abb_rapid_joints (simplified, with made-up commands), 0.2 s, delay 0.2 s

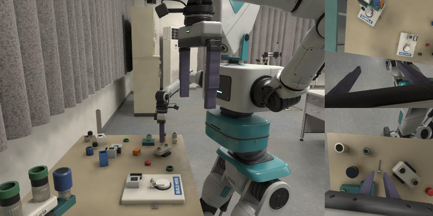R joints 103 98 -126 134 -108 74 -119, 260 -382 787, 0 0 -100, 37 93 0, 32. L joints -17 136 38 89 134 -101 27, 400 331 1180, 0 0 -100, 0 -100 0, 128. Torso joints 325. Base. Camera 641 820 1284, -30 -93 -24, -95 30 0
T_ROB_R: MoveAbsJ [102.8,98.1,-126.4,134.4,-108.3,74.5,-119.1], v10, fine, tool0;
T_ROB_R: g_MoveTo 31.8;
T_ROB_L: MoveAbsJ [-16.9,136.0,38.5,89.1,134.3,-101.3,26.5], v10, fine, tool0;
T_ROB_L: g_MoveTo 128.0;
Set_torso [324.8];
Set_base [0.0,0.0,0.0];

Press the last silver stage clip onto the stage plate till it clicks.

T_ROB_R: MoveAbsJ [99.1,94.9,-129.7,131.6,-112.0,68.0,-117.6], v80, fine, tool0;
Set_base [-0.1,0.0,0.0];
